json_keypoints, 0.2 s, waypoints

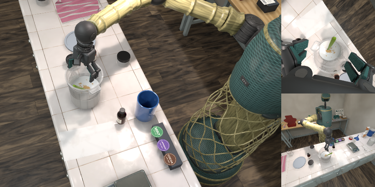R 953 -284 305, 12 7 -99, 52 -86 0, 112. Camera 1169 493 1359, -33 -46 -83, -90 42 12
{"arm": {"points": [938.6, -292.3, 423.7, 918.7, -227.6, 304.6, 987.0, -340.5, 305.0]}}

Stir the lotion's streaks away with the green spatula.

{"arm": {"points": [939.3, -294.2, 418.6, 929.6, -246.6, 299.7, 977.5, -325.1, 299.9]}}
